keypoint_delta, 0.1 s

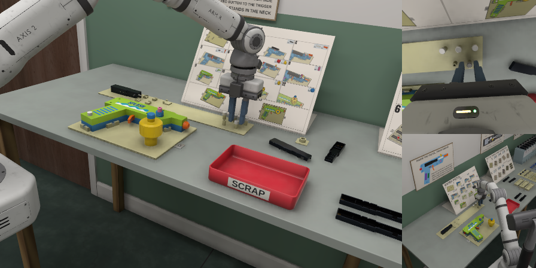R 131 369 867, 0 100 0, 88 0 -47, 22. Base. Camera 397, 3 44 90, 100 -8 0

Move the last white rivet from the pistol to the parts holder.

R500493499495500503504500499 B500500500
